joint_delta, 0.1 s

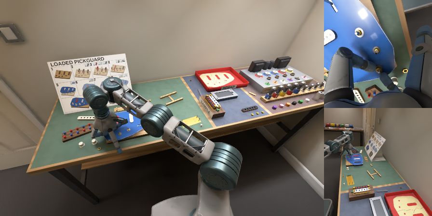R joints 17 -72 67 17 -74 92 7, 461 403 21, 9 5 -99, -53 85 0, 21, tips 0 -20 127, 123 0 139, 0 20 128, -123 0 139. Torso joints 440. Base. Head -3 44. Camera 22 159 616, 72 -3 -69, -5 -100 0

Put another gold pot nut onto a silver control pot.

R498502496504501500499501t500500500i501500499m500500500r499500499 B500500500 E500500
